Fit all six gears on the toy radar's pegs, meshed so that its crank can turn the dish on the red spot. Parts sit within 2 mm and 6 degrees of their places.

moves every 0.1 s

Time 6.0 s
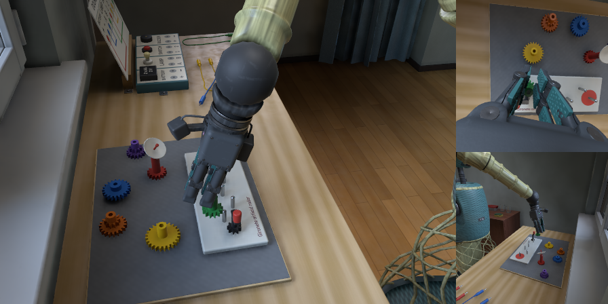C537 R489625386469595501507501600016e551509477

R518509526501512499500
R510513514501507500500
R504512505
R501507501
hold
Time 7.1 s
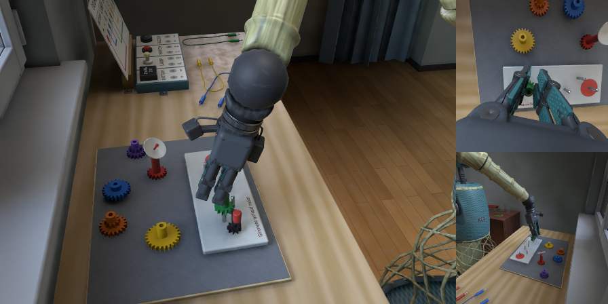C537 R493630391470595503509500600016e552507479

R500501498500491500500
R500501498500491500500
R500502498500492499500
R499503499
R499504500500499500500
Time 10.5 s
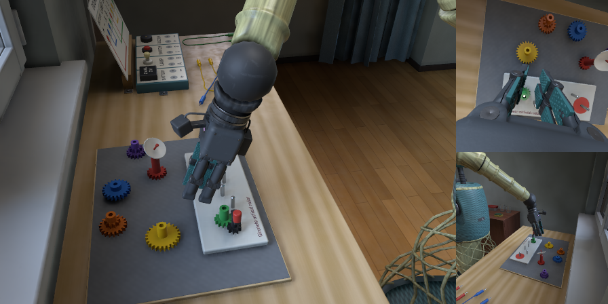C537 R484627390464593496492501600024e551510484

R455491500498493511500
R453496500498492511505
R453501500498492511500
R453506500498493512500
R455510499498493511500
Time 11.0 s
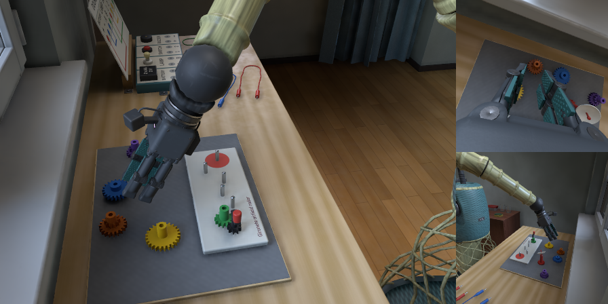C537 R458627391447584487478501598032e546515484

R461513498499494509500
R469516499499496507500
R479516499499497505500
R488513499499498504500
R494509499
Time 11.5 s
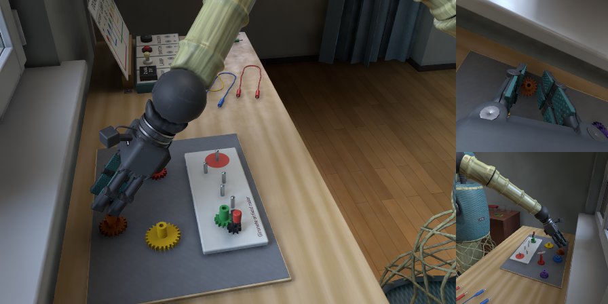C537 R445634390441578482472500596032e540523482

hold
hold
hold
R499503499
R498507499
R497510499
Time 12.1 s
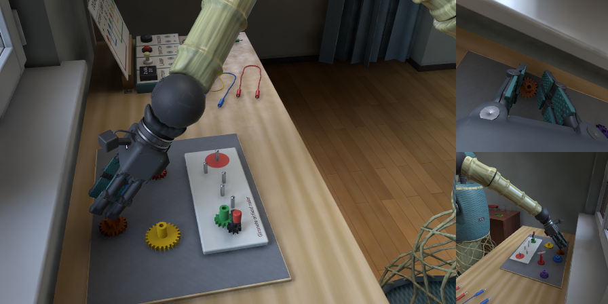C537 R444636390440578482472500596032e539525481

R496512498
R496510498
R498506499e498502495
hold
hold
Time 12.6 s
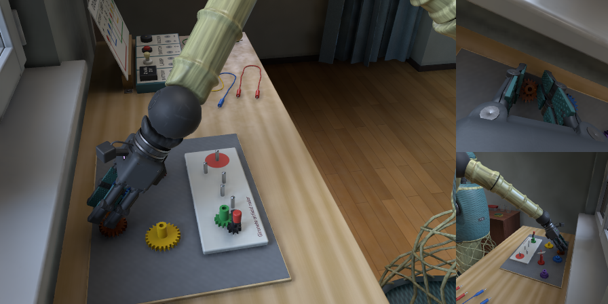C537 R443640389440578482472500596032e537527479

R499500500
R499500500500500500478
hold
hold
hold
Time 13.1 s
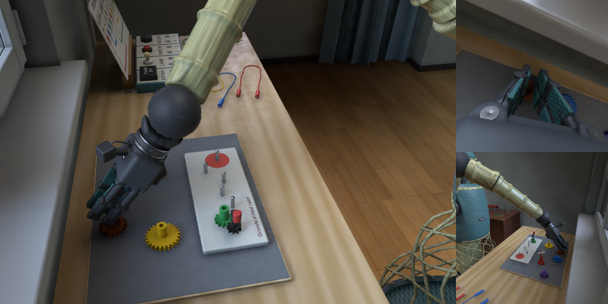C537 R443640389440578482472500596016e537527479

hold
hold
R501496500500500500493
R502490500
R509483501500499500500
R522476503
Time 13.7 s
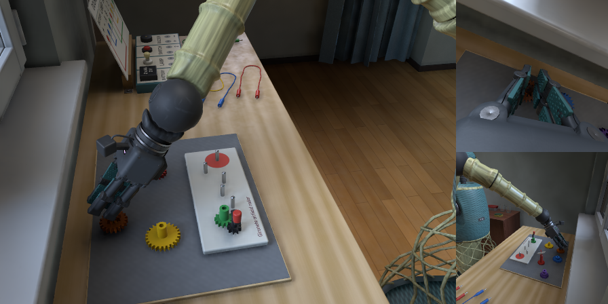C537 R444636389440578482471500596016e539524480

R534475506500498500500
R542478507500496499500
R546483508500496499500
R547486508500496499500
R549489508500496499500
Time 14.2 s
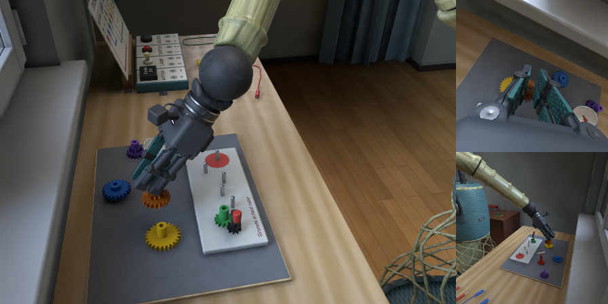C537 R467625393441578478465501594016e551511491

R550492508501496499500
R549496508501496500500
R548500508500496499500
R544506507500497499500
R536511506500497499500
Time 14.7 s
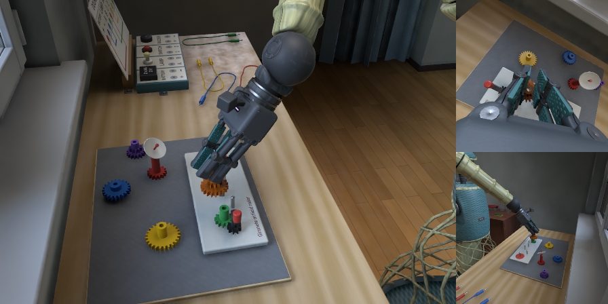C537 R493623398443578474459500591016e560505502

R523514504
R511513502
R504509500
hold
hold
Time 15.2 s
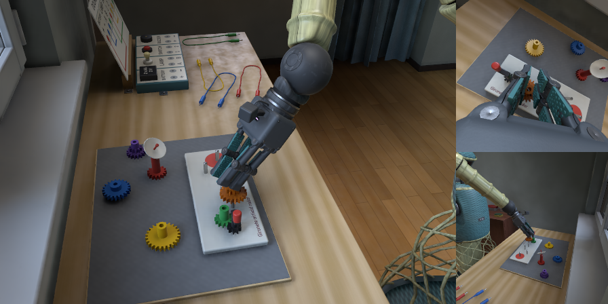C537 R500629399444578473457500590016e559508504

R500500500
hold
R500501500500502501500
R500501501499507501500e498499493
R500502501499508501500
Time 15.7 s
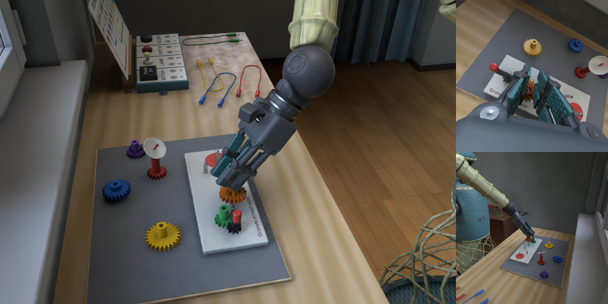C537 R500629399442578476463501593016e558508503

R500504500500505500500
R500505500
R500505500
R500505500
R500505500
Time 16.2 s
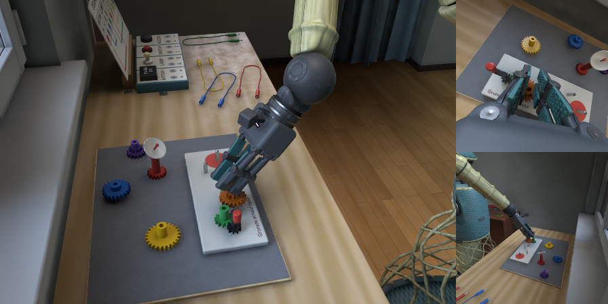C537 R499632399441578478466501594016e556509501

R500505500
R500505500
R500505500
R500505500
R500505500
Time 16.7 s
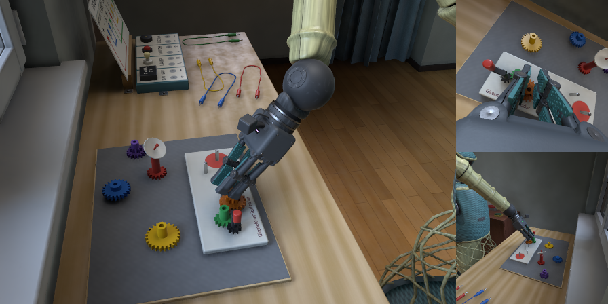C537 R500635399441578478466501594016e554511501

R500505500
R500506500
R500506500
R500504499
hold
hold
